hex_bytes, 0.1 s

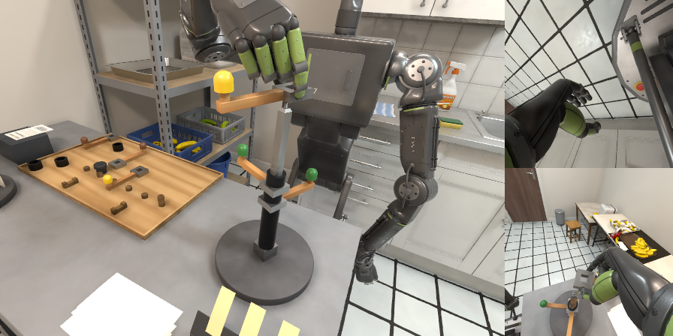R 56 81 362, 42 90 15, 38 -2 -93, 22, tips 15 21 124, 15 71 125, 7 45 63, -10 43 56, -22 42 51. L 516 866 707, 45 49 75, -13 -79 60, 50, tips 15 -14 125, 21 -79 126, 4 -80 125, -12 -80 122, -28 -82 109. Base. Camera 1327, 4 51 86, 100 -7 0

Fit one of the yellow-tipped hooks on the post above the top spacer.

8087CA80B80C7C67C7EB98008008008008008008008008008008008008008008008008008008008008007B9800800800800800800800800800800800800800800800800800800
